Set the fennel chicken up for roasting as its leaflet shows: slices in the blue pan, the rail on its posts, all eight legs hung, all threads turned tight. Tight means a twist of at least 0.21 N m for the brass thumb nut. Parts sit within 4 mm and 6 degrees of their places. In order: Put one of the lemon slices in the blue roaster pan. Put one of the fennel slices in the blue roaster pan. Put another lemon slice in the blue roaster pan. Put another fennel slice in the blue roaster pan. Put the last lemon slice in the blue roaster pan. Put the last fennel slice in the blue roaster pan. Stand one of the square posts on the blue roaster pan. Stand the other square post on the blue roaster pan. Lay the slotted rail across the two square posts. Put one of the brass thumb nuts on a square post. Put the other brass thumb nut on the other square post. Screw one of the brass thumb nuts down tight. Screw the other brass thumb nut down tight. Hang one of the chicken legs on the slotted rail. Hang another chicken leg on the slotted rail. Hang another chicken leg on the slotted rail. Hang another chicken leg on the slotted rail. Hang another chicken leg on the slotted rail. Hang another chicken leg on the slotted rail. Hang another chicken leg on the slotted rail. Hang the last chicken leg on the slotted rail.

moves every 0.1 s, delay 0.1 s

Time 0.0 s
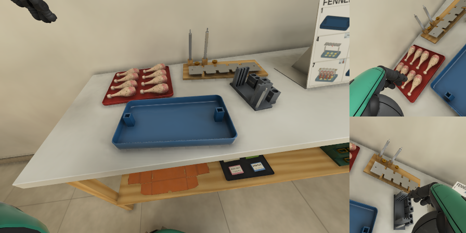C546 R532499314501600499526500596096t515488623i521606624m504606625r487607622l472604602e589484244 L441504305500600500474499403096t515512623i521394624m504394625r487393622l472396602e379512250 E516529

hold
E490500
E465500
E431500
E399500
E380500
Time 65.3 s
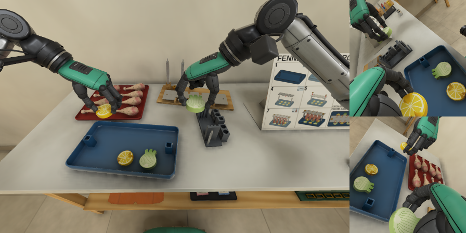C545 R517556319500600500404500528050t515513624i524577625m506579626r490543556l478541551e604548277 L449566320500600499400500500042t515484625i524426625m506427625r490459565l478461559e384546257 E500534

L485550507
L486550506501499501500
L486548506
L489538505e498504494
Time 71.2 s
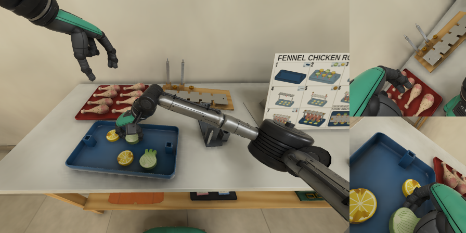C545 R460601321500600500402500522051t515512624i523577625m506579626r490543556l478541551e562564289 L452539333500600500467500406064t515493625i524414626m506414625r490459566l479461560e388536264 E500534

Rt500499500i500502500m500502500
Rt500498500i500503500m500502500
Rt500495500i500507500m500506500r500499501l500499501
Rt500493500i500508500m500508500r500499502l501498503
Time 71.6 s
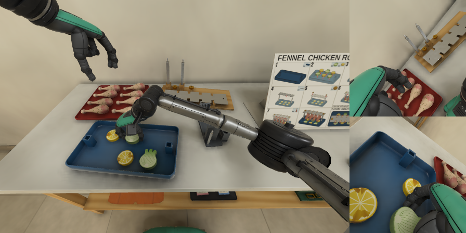C545 R460602321500600500402500522056t515510624i524580625m507581626r490543556l478541551e562564289 L452539333500600500467500406064t515493625i524414626m506414625r490459566l479461560e388536264 E500534

Rt500496500r500498506l500498505
Rt500499500i500503500m500503500r500499504
R500495500 L504498499t500501500i500499500m500498500
R500486499r500498503l501500502 L512493499
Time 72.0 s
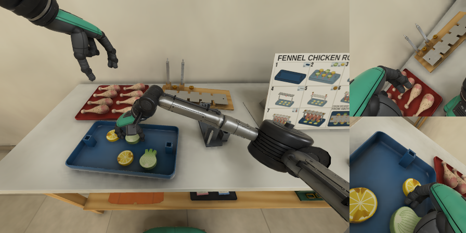C545 R460602321500600500402500522068t515504624i524588625m507589626r490541561l478539555e562564289 L452539333500600500467500406064t515493625i524414626m506414625r490459566l479461560e388536264 E500534

R506476497501499500500i500501500r500498503 L523487500
R517468494503497500500t500499500r500499503l501500502 L535481500i500499500
R528464492504495500500i500501500r500500502l500500502 L538479500
R535463489505493500500e534486499 L532482500
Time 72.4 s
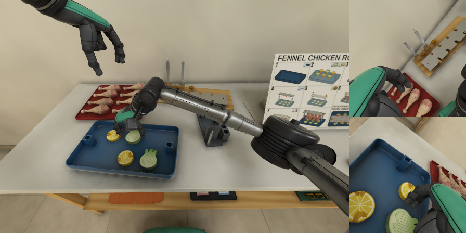C545 R463593320500600502402500520069t515505624i524589625m507589626r490539564l479539558e565561290 L460534333500600500467501406066t515494625i524413626m506412625r490459566l479461560e393534271 E500534

R538465487506492500500r500501501e537485497 L520488500
R539465486507492500500r500501501l500500501 L509495499500500500500
R539465486507492499500
R539464487506492499500
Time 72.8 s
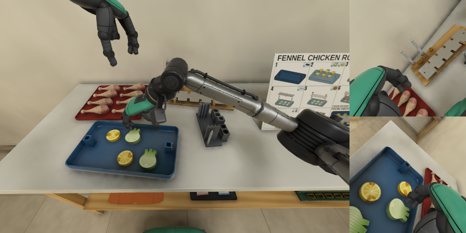C545 R478579316499599511401498510069t515504624i524589625m507589626r490540565l478539559e579556289 L469529333500600500467500406066t515494625i524412626m506412625r490459566l479461560e400531278 E500534

R539464487506492499500
R540465486506492499500
R540465486506492499500
R540465487506492499500
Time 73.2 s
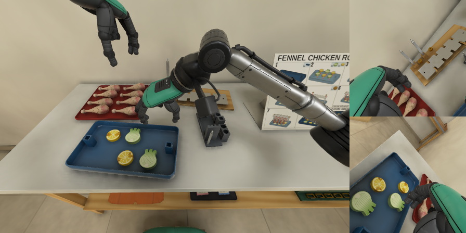C545 R494564310497598521400498499070t515504624i524589625m507589626r490540566l478539560e593551284 L470529333500600500467500406066t515494625i524412626m506412625r490459566l479461560e400531278 E500534

R539465487506492499500
R538466487506492499500
R534470489505493499500
R526476491504495500500
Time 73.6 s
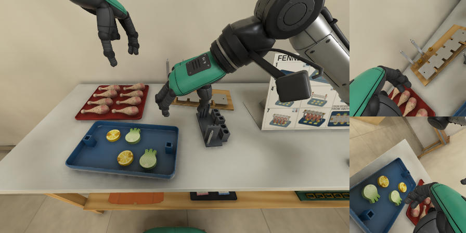C545 R509550305495595530401499488070t515504624i524589625m507589626r490540566l478539560e604546278 L469529333500600500467500406066t515494625i524412626m506412625r490459566l479461560e400531278 E500534

R517485494502497500500
R508493497
R502498500
hold
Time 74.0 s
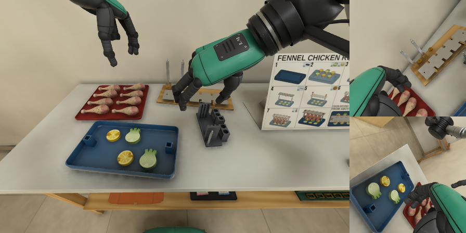C545 R517543303494594533402500483070t515504624i524589625m507589626r490540566l478539560e609544274 L469529333500600500467500406066t515494625i524412626m506412625r490459566l479461560e400531278 E500534

hold
B500499500
B500496500
B501491500
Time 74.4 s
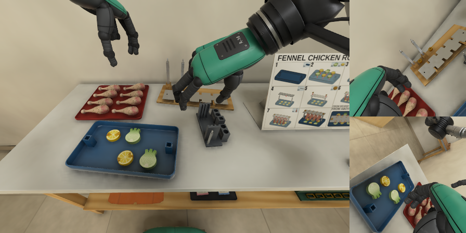C545 R517543303494594533402500483070t515504624i524589625m507589626r490540566l478539560e609544274 L470529333500600500467500406066t515494625i524412626m506412625r490459566l479461560e400531278 E500534

B502485500
B503479500
B503474500
B503469500
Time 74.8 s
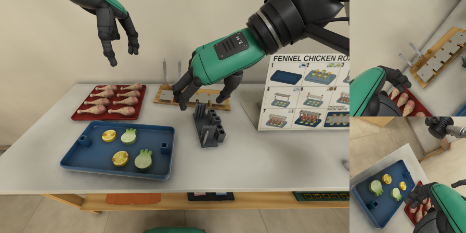C545 R517543303494594533402500483070t515504624i524589625m507589626r490540566l478539560e609543274 L470529333500600500467500406066t515494625i524412626m506412625r490459566l479461560e400531278 E500534

B504464500
B505458500
B505454500
B505450500
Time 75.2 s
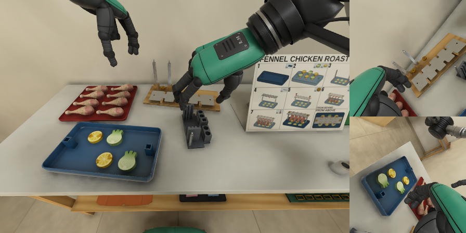C545 R517543303494594533402500483070t515504624i524589625m507589626r490540566l478539560e610544274 L470529333500600500467501406066t515494625i524412626m506412625r490459566l479461560e401531278 E500534

B506446500
B507441500
B507438500
B507435500
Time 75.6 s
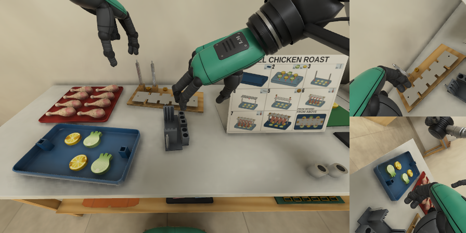C545 R517543303494594533402500483070t515504624i524589625m507589626r490540566l478539560e612544275 L470529333500600500467500406066t515494625i524412626m506412625r490459566l479461560e403531278 E500534

B507432500
B508430500
B508428500
B508427500
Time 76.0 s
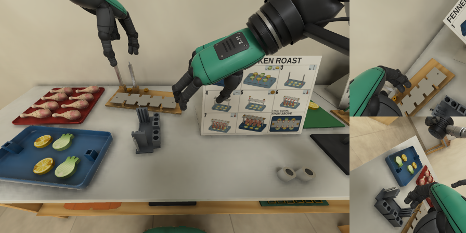C545 R517543303494594533402500483070t515504624i524589625m507589626r490540566l478539560e609544274 L469529333500600500467500406066t515494625i524412626m506412625r490459566l479461560e400531278 E500534

B508425500
B508424500
B508424500
B508424500
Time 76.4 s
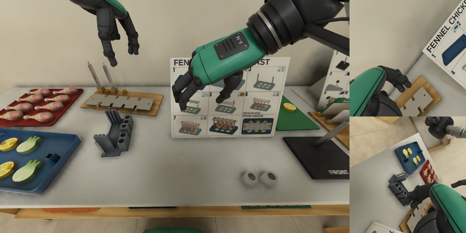C545 R517543303494594533402500483070t515504624i524589625m507589626r490540566l478539560e609543274 L470529333500600500467500406066t515494625i524412626m506412625r490459566l479461560e400531278 E500534

B509425500
B508425500
B508427499
B508428500
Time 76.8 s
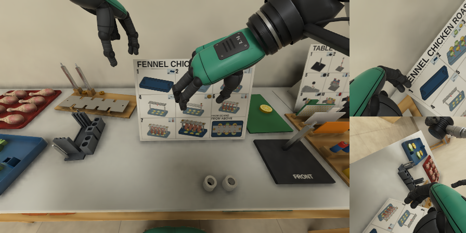C545 R517543303494594533402500483070t515504624i524589625m507589626r490540566l478539560e613544274 L469529333500600500467500406066t515494625i524412626m506412625r490459566l479461560e404531278 E500534

B508431500
B507433500
B507436500
B507439500
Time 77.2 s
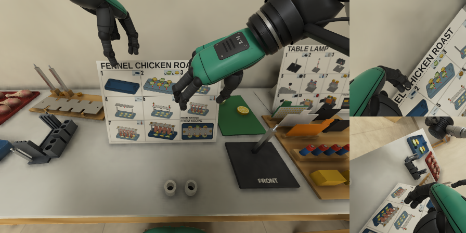C545 R517543303494594533402500483070t515504624i524589625m507589626r490540566l478539560e609544274 L469529333500600500467500406066t515494625i524412626m506412625r490459566l479461560e400531278 E500534

B506443500
B506446500
B505450500
B505455500
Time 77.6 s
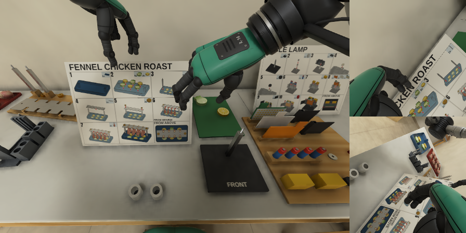C545 R517543303494594533402500483070t515504624i524589625m507589626r490540566l478539560e609544274 L469529333500600500467500406066t515494625i524412626m506412625r490459566l479461560e400531278 E500534

B504460500
B504465500
B503470500
B503475500
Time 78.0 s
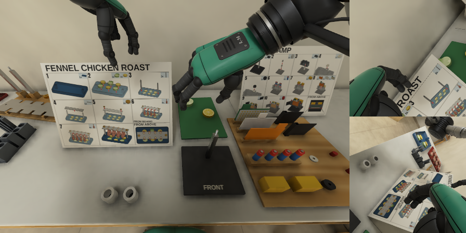C545 R517543303494594533402500483070t515504624i524589625m507589626r490540566l478539560e609544274 L469529333500600500467500406066t515494625i524412626m506412625r490459566l479461560e400531278 E500534

B502480500
B502486500
B501492500
hold
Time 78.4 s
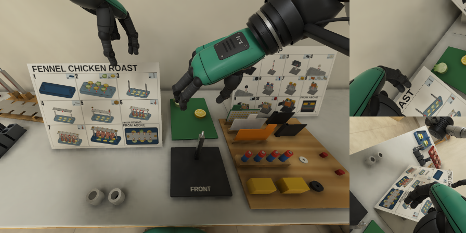C545 R517543303494594533402499483070t515504624i524589625m507589626r490540566l478539560e608544274 L469529333500600500467500406066t515494625i524412626m506412625r490459566l479461560e399531278 E500534

hold
hold
hold
hold
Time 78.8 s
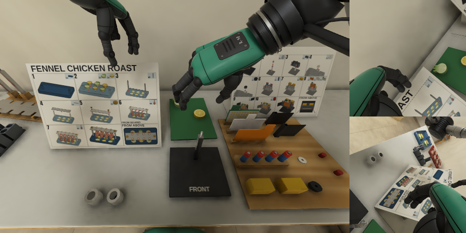C545 R517543303494594533402500483070t515504624i524589625m507589626r490540566l478539560e609544274 L470529333500600500467500406066t515494625i524412626m506412625r490459566l479461560e400531278 E500534

R510502500 L511500503
R521505500499500500500 L521501507500499500500
R537509500498500500500 L536503512
R548511501498499500500 L547503516500499500500
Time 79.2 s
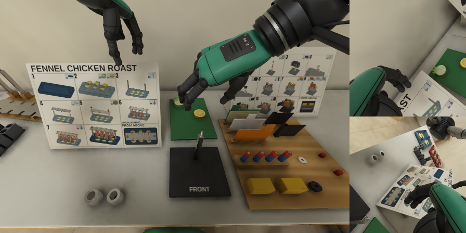C545 R521544303494594533402500483070t515504624i524589625m507589626r490540566l478539560e612544271 L474530334500600500467500406066t515494625i524412626m506412625r490459566l479461560e403530280 E500534

R553512501498499499500 L554504518500498500500
R554513501497499499500 L554505518
R553513501e524486450 L552508517501498500500
R553513500497500499500e520480450 L550512517501498500500
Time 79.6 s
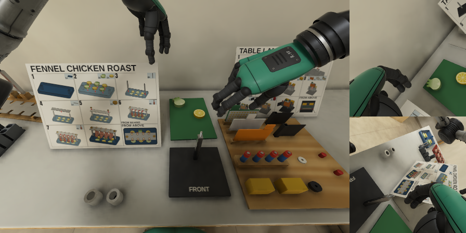C545 R541549304494595530402499481070t515504624i524589625m507589626r490540566l478539560e623545253 L493532341500600499469499405066t515494625i524412626m506412625r490459566l479461560e419528289 E500534

R552512500497500499500e515476453 L547522516
R550512501497499499500 L542531514501498499500
R540510501 L533542511501498499500
R528507500 L525548509500498499500e513518503
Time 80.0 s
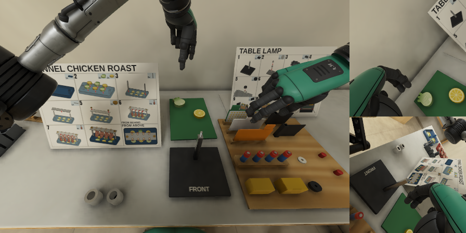C545 R562554304494596527402499481070t515504624i524589625m507589626r490540566l478539560e630535234 L513540348499600500471500404066t515494625i524412626m506412625r490459566l479461560e435528294 E500534

R514503500499500499500 L519551508500498500500
R505501500 L517551507501498500500
L517552506501498499500
L517552506
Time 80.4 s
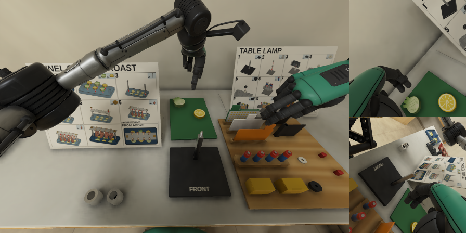C545 R570556304494597526402499480070t515504624i524589625m507589626r490540566l478539560e631531229 L522560351499600500474500403066t515494625i524412626m506412625r490459566l479461560e440536295 E500534

L517552506500498500500e512520498
L517549505
L513539504
L509528503501499499500
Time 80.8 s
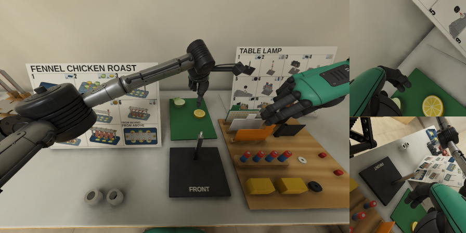C545 R570556304495597525402500481070t515504624i524589625m507589626r490540566l478539560e631531229 L529581354499600499476499403066t515494625i524412626m506412625r490459566l479461560e446545294 E500534

L504515502
hold
L500500500500500500500
hold
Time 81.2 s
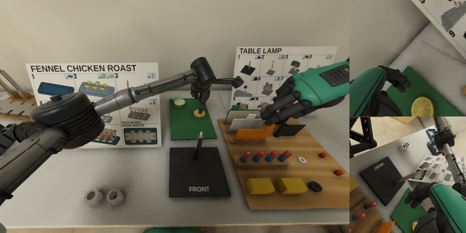C545 R570556304495597525402500481070t515504624i524589625m507589626r490540566l478539560e631531229 L532589355500600500477500403066t515494625i524412626m506412625r490459566l479461560e448548294 E500534

hold
hold
hold
L500507500
L500516500
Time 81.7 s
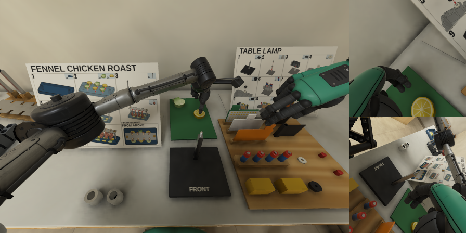C545 R570556304495597525402500481070t515504624i524589625m507589626r490540566l478539560e631531229 L532589355500600500477500403066t515494625i524412626m506412625r490459566l479461560e448548294 E500534

L500524500
L499525500t500499500i500502500m500503500
L500522500t500493500i500507500m500505500
L499514500t500491500i500505500m500505500
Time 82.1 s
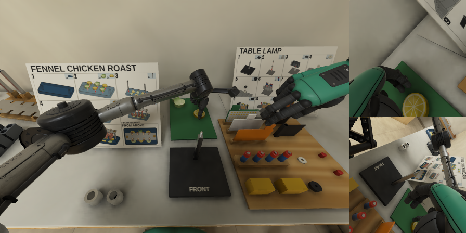C545 R570556304495597525402500481070t515504624i524589625m507589626r490540566l478539560e631531229 L532599355500600500476500403065t515493625i524413626m506414625r490459566l479461560e449552293 E500534

L500507499t500497500i500504500m500505500
Lt500497500i500504500m500505500
Li500502500m500502500
Lt501492499i500504499m500504499r500500498l500500498
